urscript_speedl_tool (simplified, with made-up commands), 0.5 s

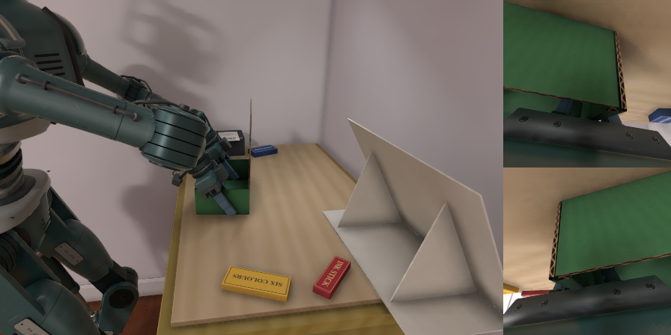R -55 423 742, 53 85 1, 0 -1 100, 40. L -55 416 946, 59 81 0, 1 -1 100, 40. Base. Camera 1237, 0 39 92, 100 0 0

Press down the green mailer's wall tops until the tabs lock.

right: speedl(in_tool([-0.030, 0.004, -0.084, 0.00, 0.25, -0.01]), a=5)
right: rq_move(163)
left: speedl(in_tool([-0.013, 0.004, -0.063, 0.00, 0.27, -0.02]), a=5)
left: rq_move(163)
set_base([0.000, 0.000, 0.002])
